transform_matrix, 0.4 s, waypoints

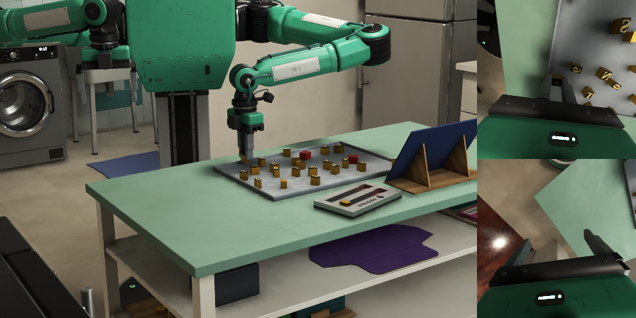R 574 -199 1099, 0 0 -100, 0 100 0, 110. L 428 148 897, 0 0 -100, 90 44 0, 20. Base. Camera 2295 -88 1450, -95 11 -29, 12 99 -2
right matrix: -1.000 0.000 -0.002 0.574 0.000 1.000 -0.001 -0.199 0.002 -0.001 -1.000 1.099; gripper: 0.110
left matrix: -0.441 0.897 0.002 0.428 0.897 0.441 0.003 0.148 0.002 0.003 -1.000 0.897; gripper: 0.020
base: 0.000 0.000 0.000

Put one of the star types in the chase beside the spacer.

right matrix: -1.000 0.000 -0.001 0.574 0.000 1.000 -0.001 -0.200 0.001 -0.001 -1.000 1.099
left matrix: -0.443 0.897 0.006 0.496 0.897 0.443 0.008 0.182 0.005 0.009 -1.000 0.935; gripper: 0.000
base: 0.000 0.001 0.000
